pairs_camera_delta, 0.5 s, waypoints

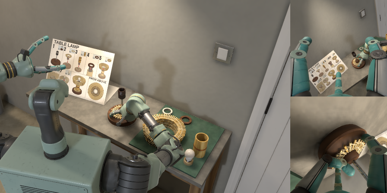R -108 113 1503, -28 34 90, -36 -91 23, 100, tips 0 27 99, 65 34 148, -65 35 148. L -369 -150 1112, 75 -32 58, 66 47 -59, 142, tips 0 82 147, 71 -41 147, -71 -41 147. Base. Camera 1034, 3 -79 -61

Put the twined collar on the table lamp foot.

R: position x=+0 y=+2 z=+2 rotation rx=+0.0 ry=+0.2 rz=+0.0 grip=+3 thumb thumb_x=+0 thumb_y=+0 thumb_z=-2 index index_x=+2 index_y=+1 index_z=+0 middle middle_x=-2 middle_y=+1 middle_z=+0 | L: position x=+0 y=+0 z=+0 | base forward=+0 left=+0 turn_left=+0.0
